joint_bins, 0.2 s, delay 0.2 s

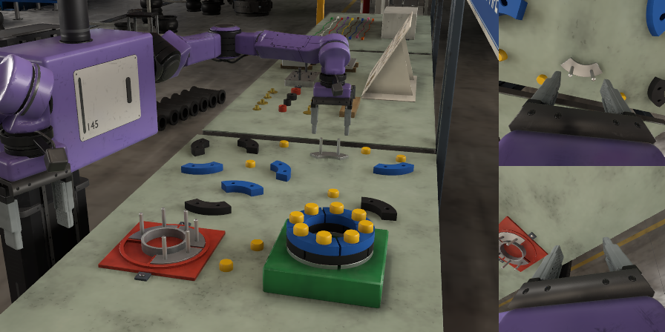R joints 118 99 83 125 44 140 -18, 350 -421 181, 0 0 -100, -16 -99 0, 76. L joints 149 91 32 98 53 110 -99, 433 519 80, 0 0 -100, -95 -32 0, 76. Torso joints 722. Base. Camera 1011 -991 595, -45 82 -36, 88 48 0

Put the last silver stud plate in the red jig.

128 128 128 128 128 128 128 206 124 127 123 128 134 116 132 205 128 128 128 128
